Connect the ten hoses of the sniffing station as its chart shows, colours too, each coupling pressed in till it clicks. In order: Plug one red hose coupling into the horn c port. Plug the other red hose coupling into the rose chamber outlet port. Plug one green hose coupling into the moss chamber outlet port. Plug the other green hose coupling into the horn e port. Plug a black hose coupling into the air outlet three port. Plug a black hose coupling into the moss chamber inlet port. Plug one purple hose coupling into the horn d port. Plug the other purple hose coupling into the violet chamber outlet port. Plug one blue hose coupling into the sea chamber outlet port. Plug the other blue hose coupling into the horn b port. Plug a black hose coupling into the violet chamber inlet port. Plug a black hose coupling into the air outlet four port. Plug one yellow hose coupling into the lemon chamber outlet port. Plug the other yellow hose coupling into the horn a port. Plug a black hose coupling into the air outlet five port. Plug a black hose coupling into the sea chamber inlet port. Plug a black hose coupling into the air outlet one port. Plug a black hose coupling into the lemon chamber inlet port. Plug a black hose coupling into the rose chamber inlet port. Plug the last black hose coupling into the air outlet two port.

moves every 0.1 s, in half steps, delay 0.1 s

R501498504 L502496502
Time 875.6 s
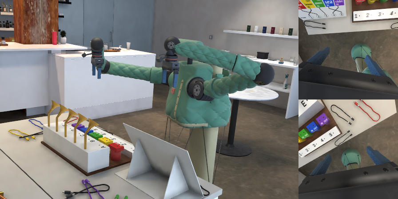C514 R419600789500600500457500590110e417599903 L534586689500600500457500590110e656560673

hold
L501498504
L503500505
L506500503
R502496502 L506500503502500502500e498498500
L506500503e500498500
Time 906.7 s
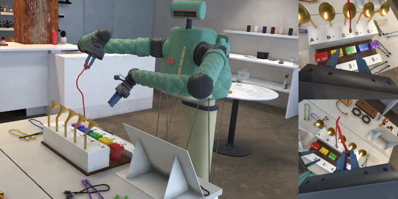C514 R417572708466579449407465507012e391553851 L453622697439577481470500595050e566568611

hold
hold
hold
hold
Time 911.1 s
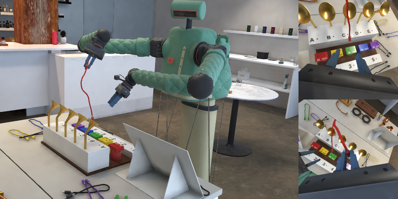C514 R417572708466579449407465507012e391553851 L453622697439577481470500595050e566568611

hold
hold
hold
hold
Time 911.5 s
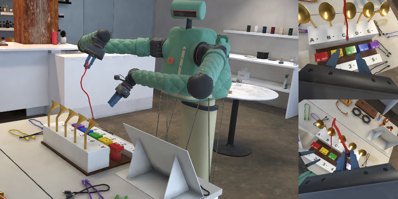C514 R417572708466579449407465507012e391553851 L453622697439577481470500595050e566568611

hold
hold
hold
hold
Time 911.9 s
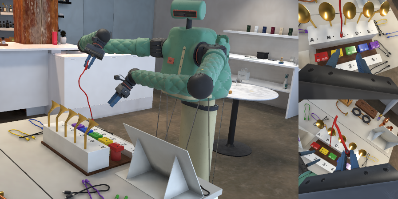C514 R417572708466579449407465507012e391553851 L453622697439577481470500595050e566568611

hold
hold
hold
hold
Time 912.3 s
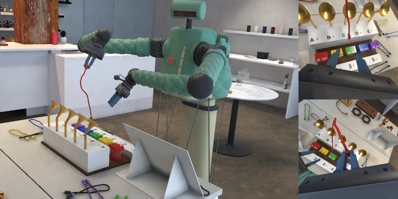C514 R417572708466579449407465507012e391553851 L453622697439577481470500595050e566568611

hold
hold
hold
hold
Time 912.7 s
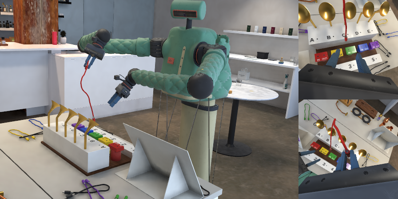C514 R417572708466579449407465507012e391553851 L453622697439577481470500595050e566568611

hold
hold
hold
hold
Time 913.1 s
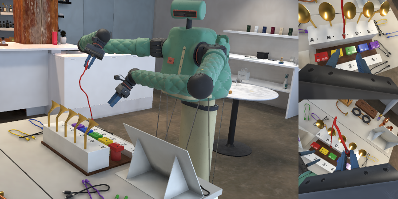C514 R417572708466579449407465507012e391553851 L453622697439577481470500595050e566568611

hold
hold
hold
hold
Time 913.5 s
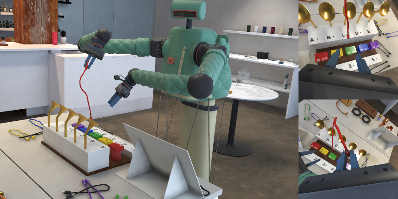C514 R417572708466579449407465507012e391553851 L453622697439577481470500595050e566568611

hold
hold
hold
hold
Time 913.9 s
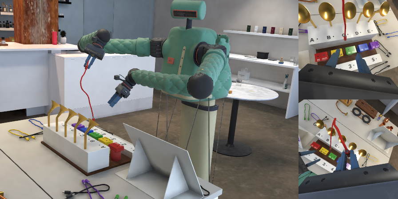C514 R417572708466579449407465507012e391553851 L453622697439577481470500595050e566568611

hold
hold
hold
hold
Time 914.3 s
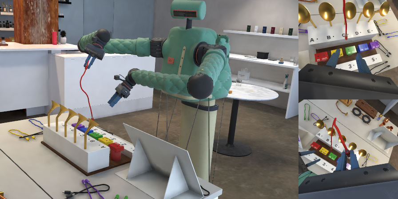C514 R417572708466579449407465507012e391553851 L453622697439577481470500595050e566568611

hold
hold
hold
hold
